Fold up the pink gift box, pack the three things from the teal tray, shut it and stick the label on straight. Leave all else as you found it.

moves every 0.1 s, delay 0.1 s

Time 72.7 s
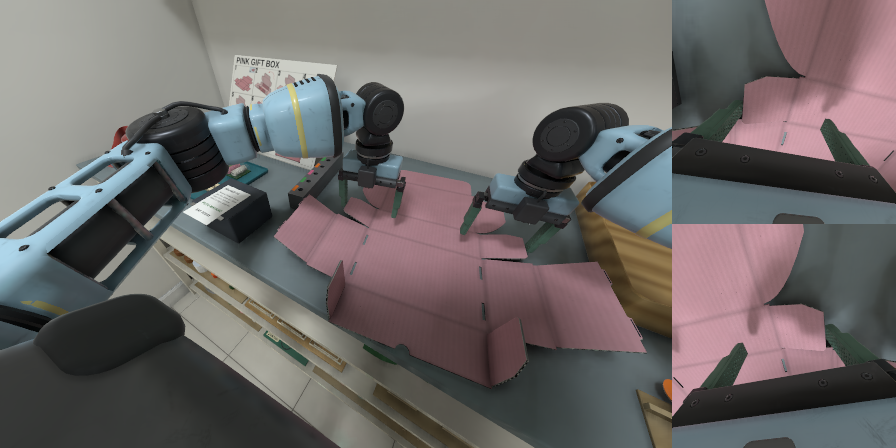C543 R581584328497600502592503462110e600539252 L519584353503600499592496462110e445537329 E527543

R506517497 L493517503
R499510500500500501500 L501510499
R493502503500500502500 L507503497499500499500
R493493504502500505500 L507492497498500495500
R495486502504500509500 L504486498496500491500
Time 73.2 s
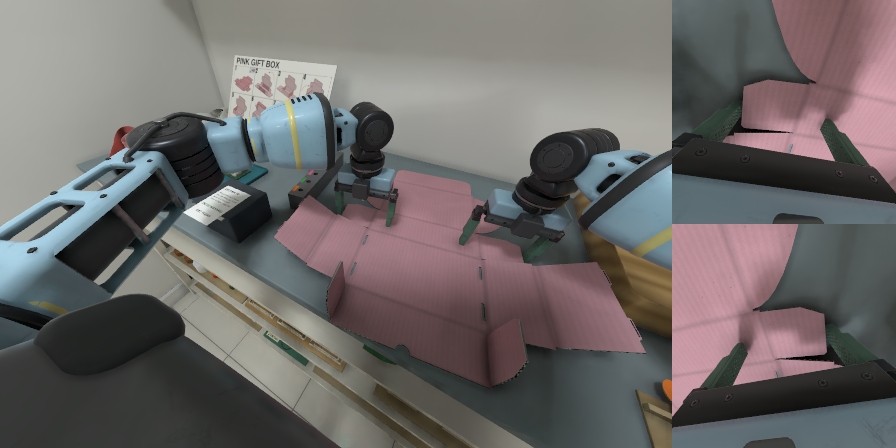C543 R582591327495600502592505462110e601543251 L518591354505600498592495462110e443539329 E527543

R494480502505500513500 L506480498495500487500
R492477503506500514500e509496492 L507476497494500485500
R490477504506500514500 L509476496494501486500
R488479504505500512490 L511479495495501488490
R488486505503500507500 L512485495497500493500
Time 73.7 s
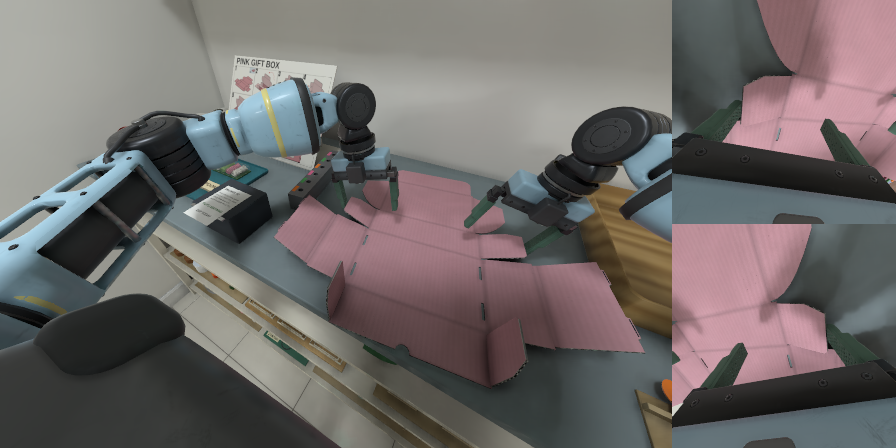C543 R580580328475596511589528463110e606542247 L520581353525596489589472463110e436540329 E527543

R487492505501500503476 L512492495499500498480
R486496506 L514497494
R486499506500500500484 L515500494500500499484
R486501506 L514501495
R488503505500500500484 L511502496500500500484
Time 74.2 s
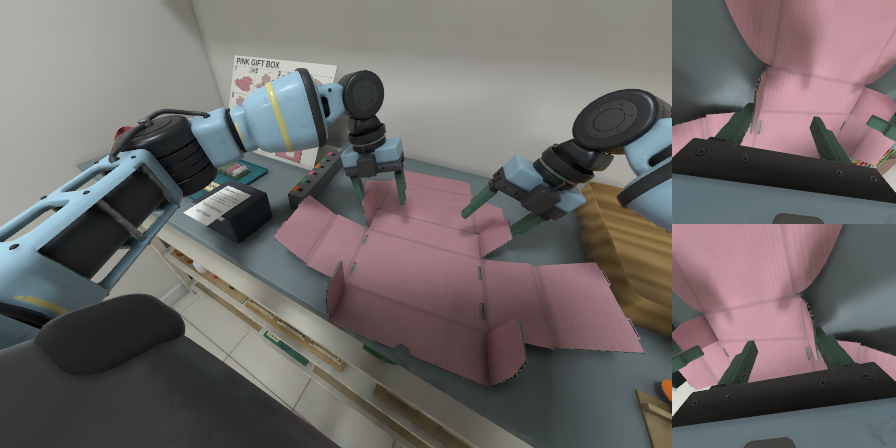C543 R573576331469594514587534464071e603541250 L527577350531594487587466464071e439539329 E527543

R489506504 L511506496
R490509504500500500489 L511510495500500500489
R490514504 L511514495e508503500
R491516504e496507503 L509515496
R494511502e499501500 L505510498
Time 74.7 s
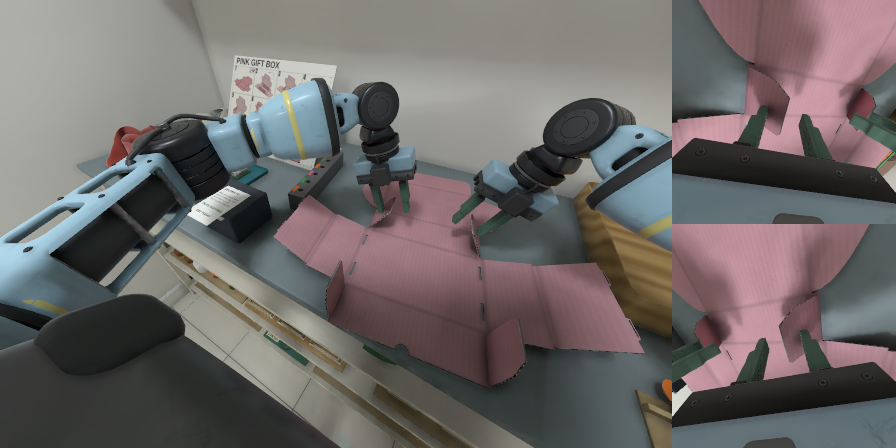C543 R567580334469594513587534464045e600543252 L534581347531594487587466464045e444540329 E527543

Re500499500
hold
hold
hold
R499506501 L502506499
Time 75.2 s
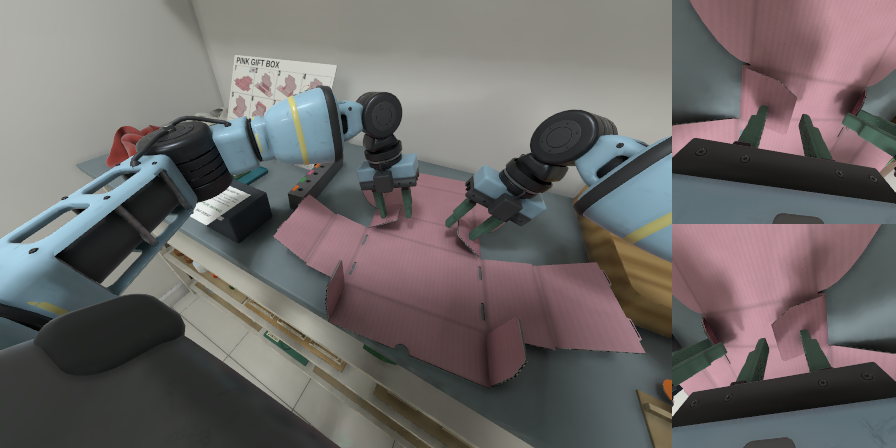C543 R565582334469594513587534464045e599543253 L535583347531594487587466464045e445541329 E527543

R497512502 L504512499
R497512501 L503512499
R499508500 L501508500
R500506500 L499506500
R501505500 L499505500
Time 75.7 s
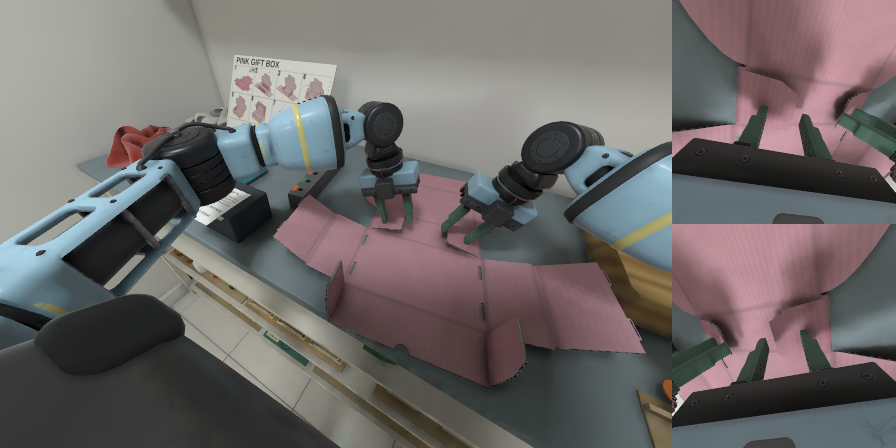C543 R564586334469594513587534464045e599546253 L536587346531594487587466464045e446543328 E527543

R502496500 L498496501
R504487499 L496486502
R509480497499500498500 L491480504501500502500
R515480494498500495500 L486481506502500506500
R520485492496500490500 L481486508504500510500
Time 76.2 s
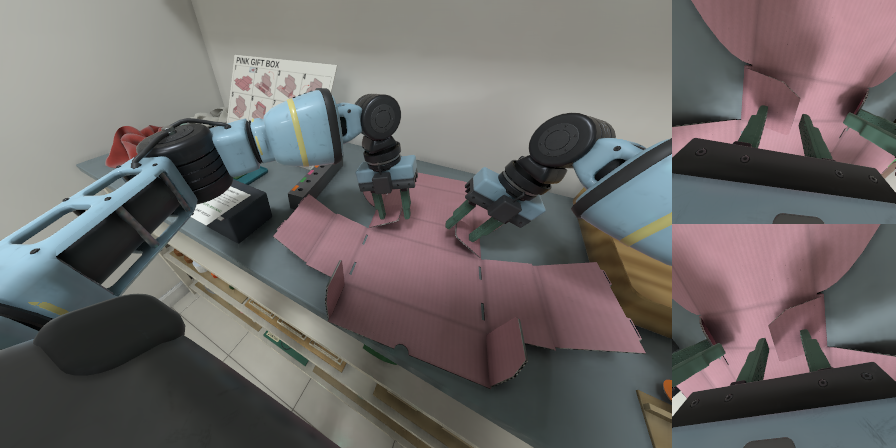C543 R566584334469594513587533464045e599543253 L534584347531594487587467464045e445541329 E527543

R523488490495500487500 L478489509505500512500
R514476492497500491500e499478499 L486477505503500509500
R503463491499497497511 L498464498502503503508
R493468477500482498500 L509469485504515497500e503484498
R487485462501466496518 L515483476506528494517e501493499
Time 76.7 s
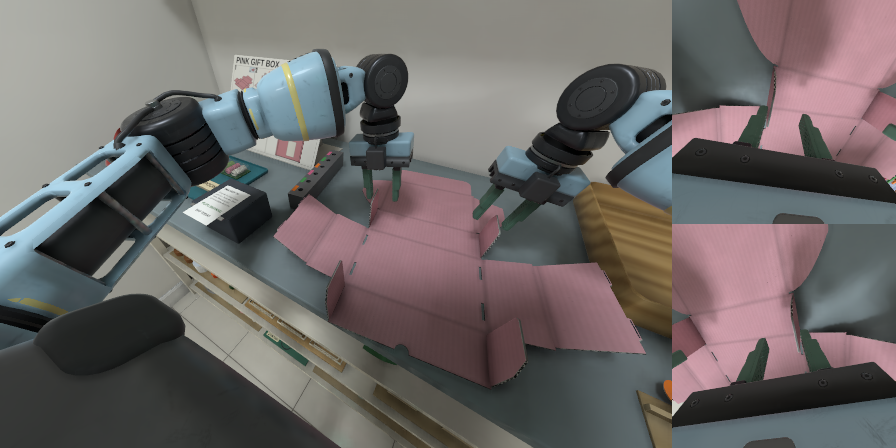C543 R574572329484598507591517463045e599533252 L526573350516598493591483462045e446532328 E527543

R484495454502459496500 L519493469508536493500e501499500
R484499450502458496511 L521498466508538492508e503502501
R484500449501458496500 L521499465508538492500
R483501449501458495512 L521499465508538492509
R483500449501458495500e514495482 L521499465508538491500
